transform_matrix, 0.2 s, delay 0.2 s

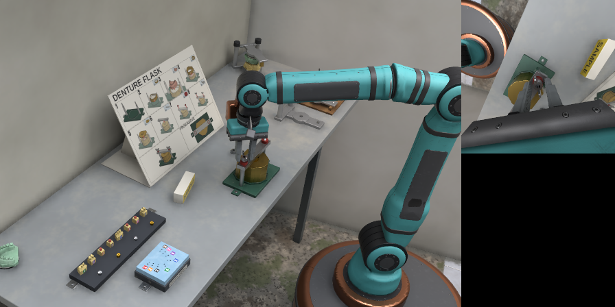R 400 354 123, -1 0 -100, 48 88 0, 27. Camera -508 1388 1142, 55 -59 -59, -69 -72 8
matrix: -0.876 0.482 -0.010 0.400 0.482 0.876 0.004 0.354 0.011 -0.002 -1.000 0.123; gripper: 0.027

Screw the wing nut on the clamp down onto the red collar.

matrix: -0.876 0.482 0.001 0.400 0.482 0.876 0.002 0.355 0.000 0.002 -1.000 0.130; gripper: 0.028
